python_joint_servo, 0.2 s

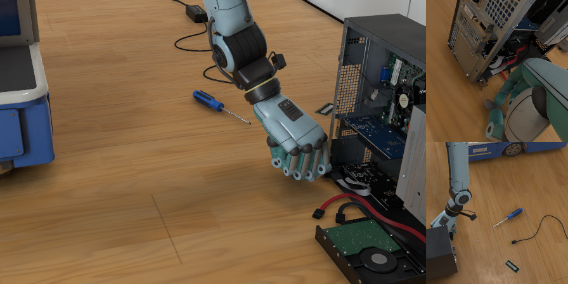R joints -78 102 18 41 67 -26 -25, 463 687 8, -3 4 -100, 84 54 0, 2, tips 21 40 128, 22 68 130, 8 52 81, -12 49 73, -25 48 65. Camera 1283 236 573, -83 29 -47, 32 95 3
arm.servo_j([-1.363, 1.777, 0.316, 0.719, 1.174, -0.449, -0.432])
arm.gripper.move(0.002)
arm.move_thumb(0.021, 0.040, 0.128)
arm.move_index(0.022, 0.068, 0.130)
arm.move_middle(0.008, 0.052, 0.081)
arm.move_ring(-0.012, 0.049, 0.073)
arm.move_little(-0.025, 0.048, 0.065)

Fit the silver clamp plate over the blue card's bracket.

arm.servo_j([-1.372, 1.695, 0.406, 0.772, 1.128, -0.480, -0.321])
arm.gripper.move(0.000)
arm.move_thumb(0.021, 0.042, 0.127)
arm.move_index(0.022, 0.066, 0.128)
arm.move_middle(0.007, 0.052, 0.082)
arm.move_little(-0.025, 0.048, 0.066)
